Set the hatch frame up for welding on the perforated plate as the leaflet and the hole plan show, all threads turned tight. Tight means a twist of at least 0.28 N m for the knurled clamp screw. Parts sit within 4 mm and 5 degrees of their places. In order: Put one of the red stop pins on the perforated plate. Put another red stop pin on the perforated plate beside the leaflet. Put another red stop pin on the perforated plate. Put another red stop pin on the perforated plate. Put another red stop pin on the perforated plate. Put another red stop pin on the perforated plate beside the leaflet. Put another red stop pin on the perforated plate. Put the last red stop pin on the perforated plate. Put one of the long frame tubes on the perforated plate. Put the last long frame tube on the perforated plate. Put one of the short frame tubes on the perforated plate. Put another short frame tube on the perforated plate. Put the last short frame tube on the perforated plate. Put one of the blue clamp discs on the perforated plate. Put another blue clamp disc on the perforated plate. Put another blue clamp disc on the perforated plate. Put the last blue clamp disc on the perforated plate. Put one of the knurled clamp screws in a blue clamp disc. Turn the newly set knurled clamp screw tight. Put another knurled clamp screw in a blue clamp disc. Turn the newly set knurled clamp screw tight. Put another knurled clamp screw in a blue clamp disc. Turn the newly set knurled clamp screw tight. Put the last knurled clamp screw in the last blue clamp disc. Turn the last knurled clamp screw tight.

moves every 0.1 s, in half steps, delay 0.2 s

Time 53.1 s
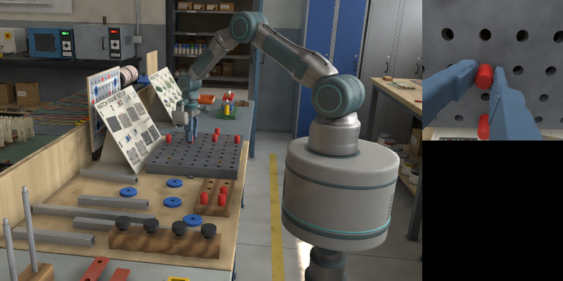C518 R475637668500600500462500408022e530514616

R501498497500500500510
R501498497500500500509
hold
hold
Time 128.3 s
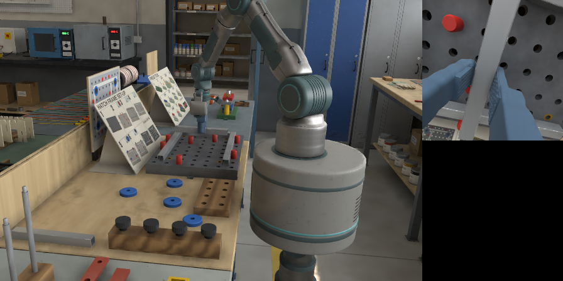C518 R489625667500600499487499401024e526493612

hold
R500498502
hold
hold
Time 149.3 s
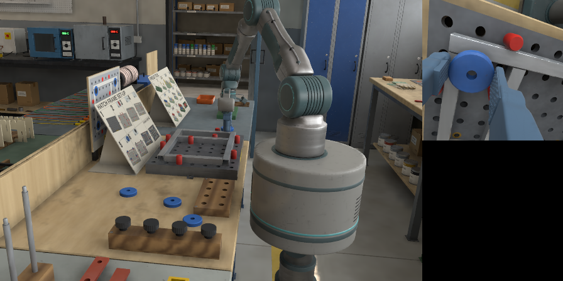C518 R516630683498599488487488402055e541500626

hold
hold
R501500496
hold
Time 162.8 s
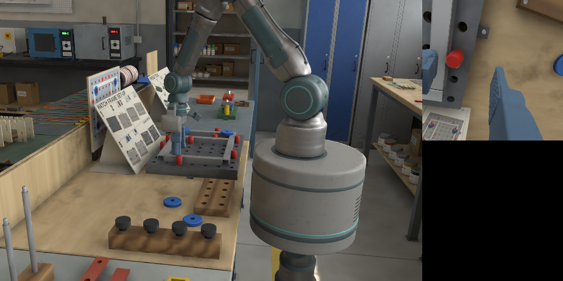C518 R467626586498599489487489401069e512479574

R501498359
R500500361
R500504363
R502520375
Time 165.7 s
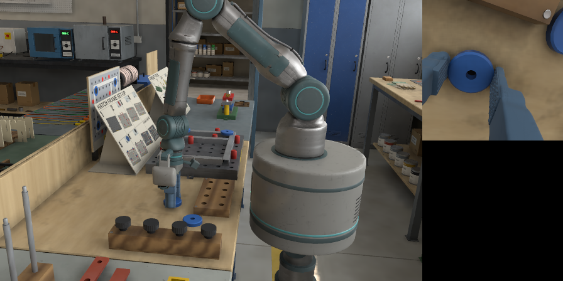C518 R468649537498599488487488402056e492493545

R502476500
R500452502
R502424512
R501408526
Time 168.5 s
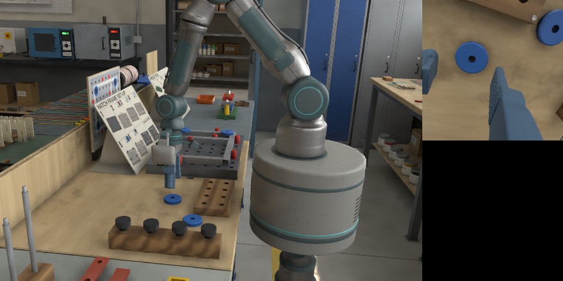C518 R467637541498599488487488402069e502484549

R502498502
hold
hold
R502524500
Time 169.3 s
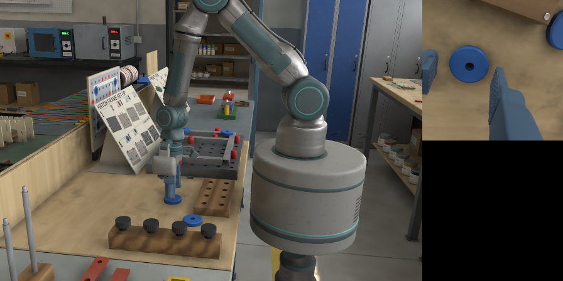C518 R467645541498599488487488402069e497488549

R502508504500500500477
hold
hold
hold
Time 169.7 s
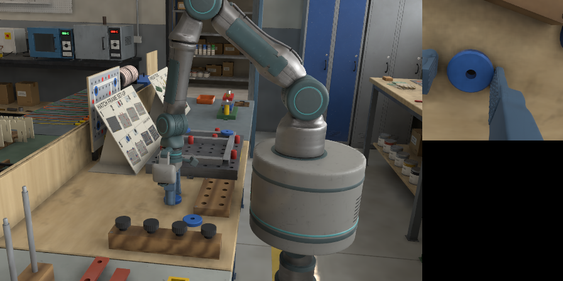C518 R467649542498599488487488402069e492493549

hold
hold
R502494500
R502474500
R502446504
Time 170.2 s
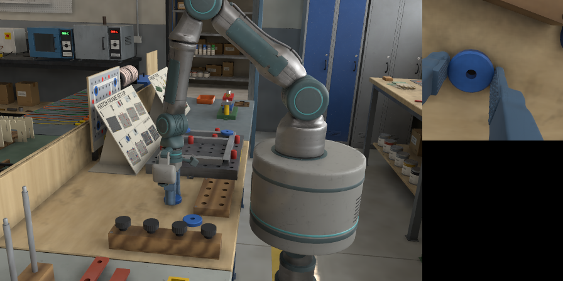C518 R467649542498599488487488402057e492493549

R502416516
R498400533
R494406565500500500500
R488424594
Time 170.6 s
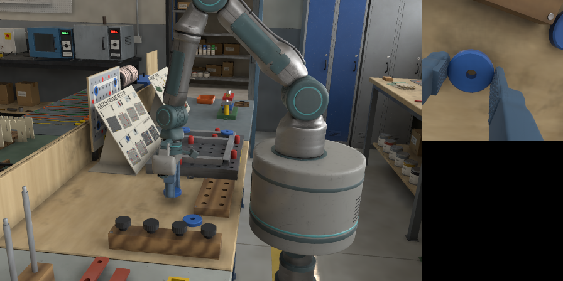C518 R467638543498599488487488402057e503483551

R484454623
R482476639
R481492650
R481496652
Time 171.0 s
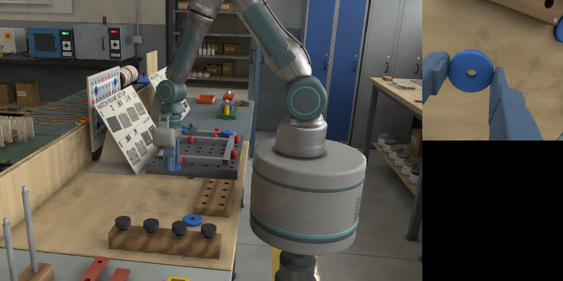C518 R464625563498599487487487402057e510478564

R481498650
R480500646
R481502636
R485506619
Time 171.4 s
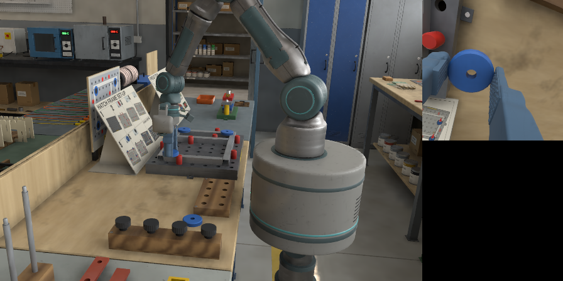C518 R460624593498599487487487402057e510483579

R490512582
R494516545
R498510516
hold
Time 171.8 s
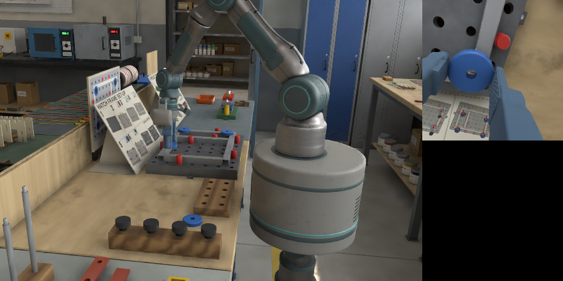C518 R457627614498599487487487402057e508489589

hold
hold
hold
hold
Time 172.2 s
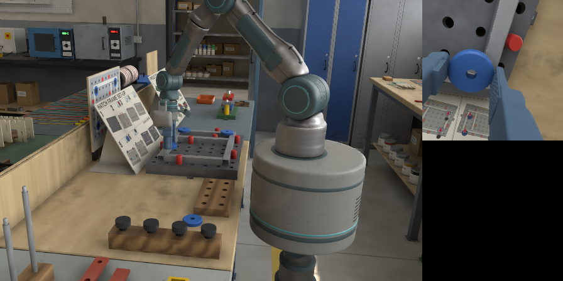C518 R457628615498599488487488402057e508489589

hold
R501498496
hold
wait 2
R500508498
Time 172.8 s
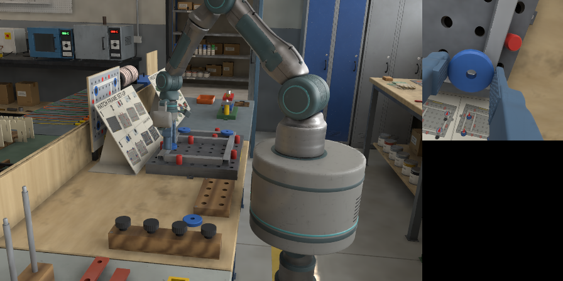C518 R457628615498599488487488402057e508489589

R500520498
R500526498502500500500
R500520500
R502510500
hold
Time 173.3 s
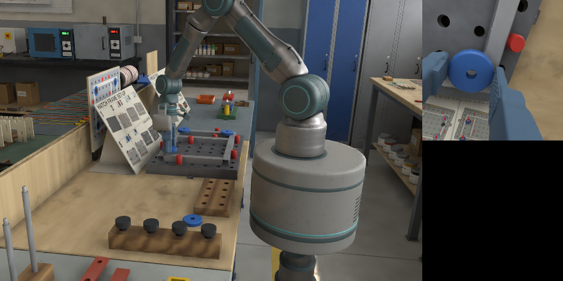C518 R457632615498599488487488402057e505492591

hold
R502500498500500500510
R502500498500500500509
hold
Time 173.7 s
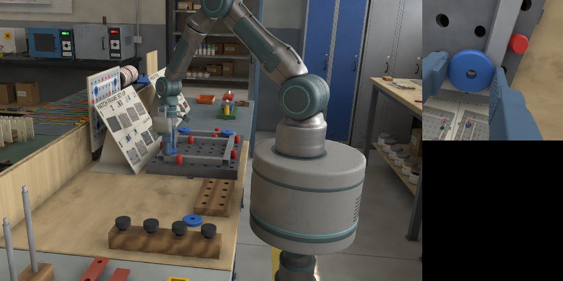C518 R457633615498599489487488402057e505493591

hold
hold
R502496498
R501492496
R501478496
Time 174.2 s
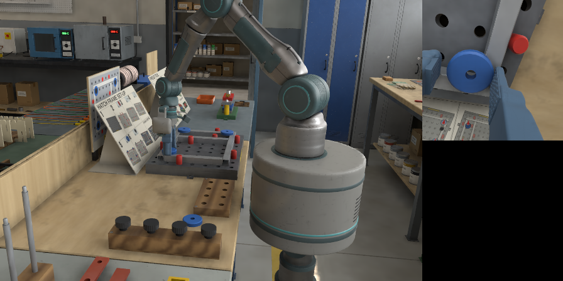C518 R457633615498599489487488402066e505493591

R501466492
R509464475500498500500
R518472451500496500500
R528482418500490500500
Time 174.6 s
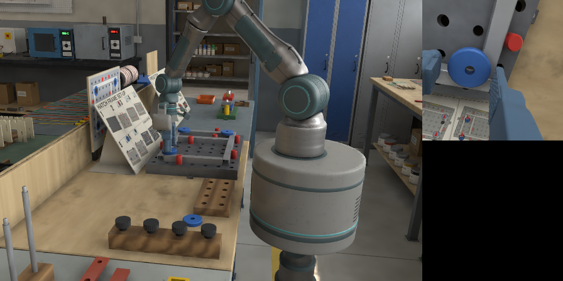C518 R457628613498599488487488401066e508489588

R536488391500484500503
R542492373500478500500
R545496369500474500500
R546498367500470500500
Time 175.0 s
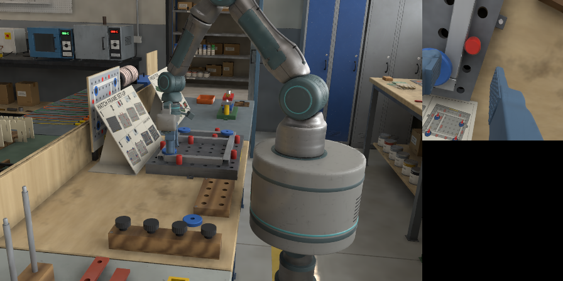C518 R463626593499599489497489401067e510482578

R547498367500468500500
R546498367498468500500
R546498367498466500500
R545498368498466500500
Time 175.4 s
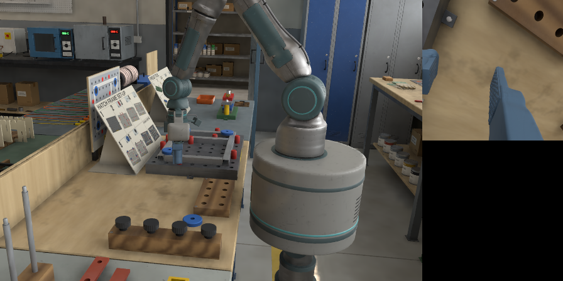C518 R472626567501600490518490402069e512477563

R545496367498466500500
R546498368496468499500
R546498368496468499500
R544502371496472498500
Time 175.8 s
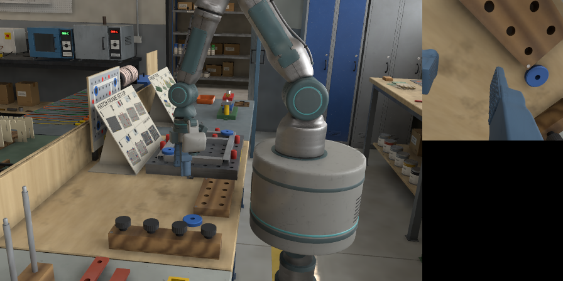C518 R481626540504600491540490409069e515474547

R544510374496474498500
R540530389497478498500
R530546410496482500500
R517552446496488499500
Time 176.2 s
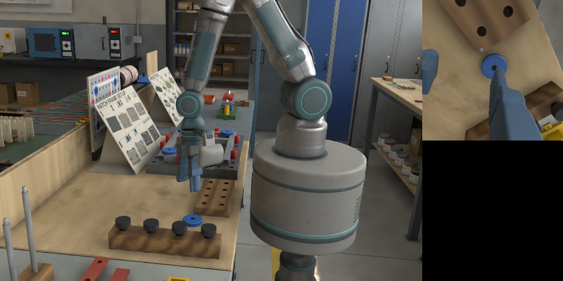C518 R489629516506599492556489418069e515475531

R508546476497494500500
R504526495
R503508500
R500498500
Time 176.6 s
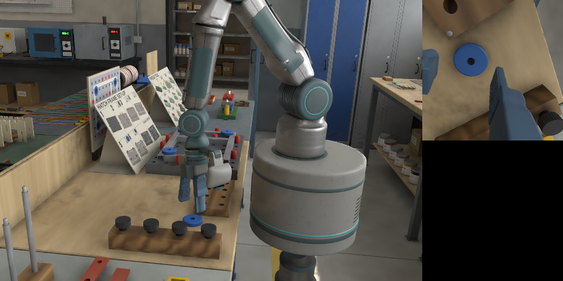C518 R492638508507599491560489421069e509482523

hold
hold
hold
hold
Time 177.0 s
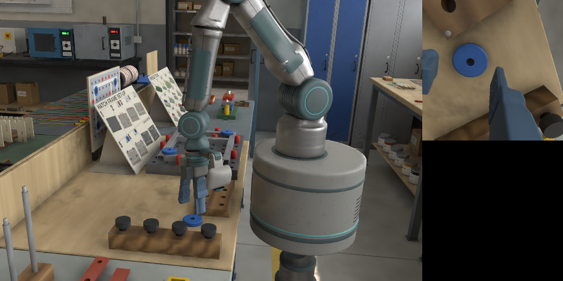C518 R492638508507599490560488421069e508482523

R503498502
hold
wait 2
R503522502
R503546502
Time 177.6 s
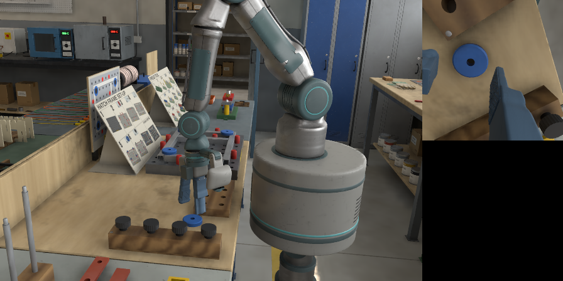C518 R492638508507599490560488421069e508482523

R502558504
R498546506
R501524506
R500506503500500500478
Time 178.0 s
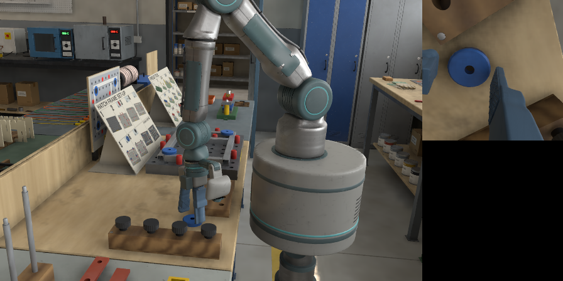C518 R491647509507599491560488421069e502488521

hold
hold
hold
hold
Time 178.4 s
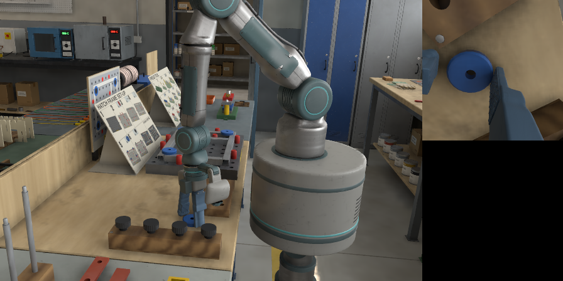C518 R491649509507599491560488421069e499491520

hold
hold
hold
R504494501
R503476500
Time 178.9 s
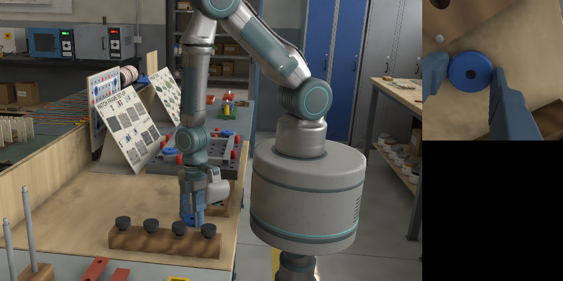C518 R491649509507599491560488421058e499491520

R502452501499498502500
R501424511
R502406524
R496404548
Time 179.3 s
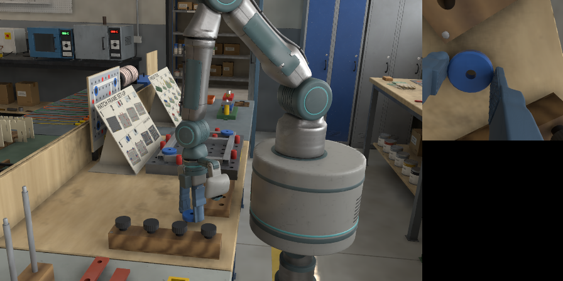C518 R491641509507599490561488422058e506484524

R489414573
R485440600
R481462622
R484484635
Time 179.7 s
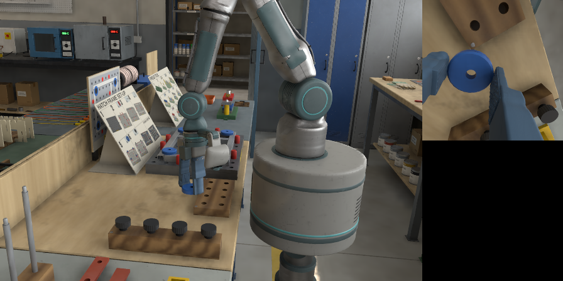C518 R489626520507599489561488422058e517474533

R489494641
R501498642
R509498644
R523498642
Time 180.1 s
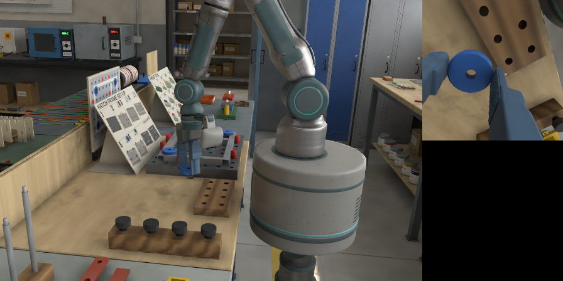C518 R486623550507599489561487422058e519471553

R536500639
R551500633
R562500629
R572500622
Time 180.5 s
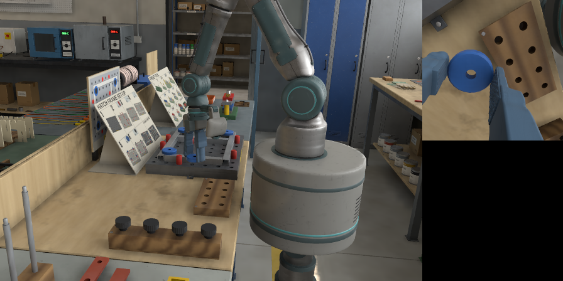C518 R491623574507599489561487422058e521472565

R576500617
R572506609
R563512598
R544520567
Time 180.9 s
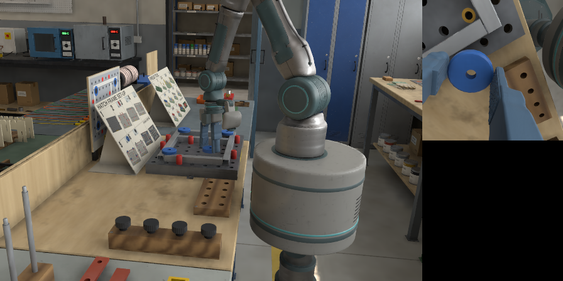C518 R506623601506599489561488422058e530472583

R526522535
R510516510
hold
hold
